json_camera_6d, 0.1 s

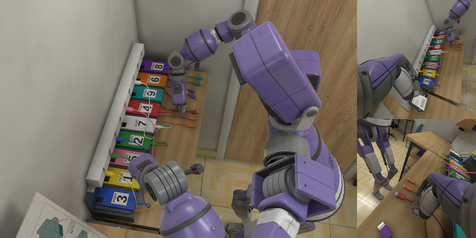R 26 -47 1491, 14 54 83, -9 84 -54, 4, tips 17 33 106, 18 61 108, 6 43 74, -10 41 66. L -72 161 884, 0 58 82, 58 67 -47, 5, tips 17 -32 106, 18 -62 108, 6 -43 74, -10 -41 66. Base. Camera 2078, 0 -58 -82
{"right": {"position": [0.026, -0.047, 1.491], "rotation": [0.986, -0.002, -0.169, -0.091, 0.840, -0.535], "gripper": 0.004, "thumb": [0.017, 0.033, 0.106], "index": [0.018, 0.061, 0.108], "middle": [0.006, 0.043, 0.074], "ring": [-0.010, 0.041, 0.066]}, "left": {"position": [-0.072, 0.161, 0.884], "rotation": [0.816, -0.473, 0.333, 0.578, 0.665, -0.472], "gripper": 0.005, "thumb": [0.017, -0.032, 0.106], "index": [0.018, -0.062, 0.108], "middle": [0.006, -0.043, 0.074], "ring": [-0.010, -0.041, 0.066]}, "base": [0.000, 0.000, 0.000]}

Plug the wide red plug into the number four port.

{"right": {"position": [0.026, -0.045, 1.495], "rotation": [0.986, -0.008, -0.166, -0.082, 0.844, -0.530], "gripper": 0.005, "thumb": [0.018, 0.033, 0.107], "index": [0.018, 0.061, 0.108], "middle": [0.006, 0.043, 0.073], "ring": [-0.010, 0.040, 0.065]}, "left": {"position": [-0.071, 0.161, 0.885], "rotation": [0.816, -0.473, 0.333, 0.578, 0.666, -0.472], "gripper": 0.005, "thumb": [0.018, -0.032, 0.107], "index": [0.017, -0.061, 0.107], "middle": [0.006, -0.043, 0.074], "ring": [-0.010, -0.041, 0.066]}, "base": [0.000, 0.000, 0.000]}
